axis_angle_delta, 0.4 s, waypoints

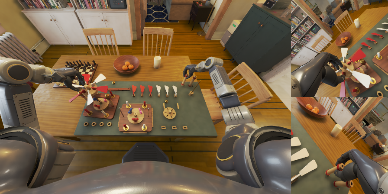R 646 -325 143, 0 0 -100, 94 33 0, 11, tips 15 34 124, 24 60 125, 6 60 125, -10 40 58, -21 40 52. L 412 340 317, 0 0 -100, -99 17 0, 23, tips 15 -27 125, 24 -66 125, 6 -66 125, -10 -40 66, -21 -39 59. Base. Head 0 58. Camera 103 0 711, 53 0 -85, 0 -100 0

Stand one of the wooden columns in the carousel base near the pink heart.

right position: -1.4 1.5 2.0; rotation: 0.08 0.01 1.00 6.6; gripper: 0.0; thumb: 0.1 1.3 -0.3; index: -0.1 -0.6 -0.2; middle: 0.1 -0.6 -0.2; ring: 0.0 0.1 -0.1; little: 0.0 0.0 0.0
left position: 0.0 0.0 0.0; rotation: -0.17 -0.99 0.01 0.1; gripper: 2.4; thumb: 0.0 0.0 0.0; middle: 0.0 0.0 0.0; ring: 0.0 0.0 0.0; little: 0.0 0.0 0.0
base: 0.0 0.0 0.0
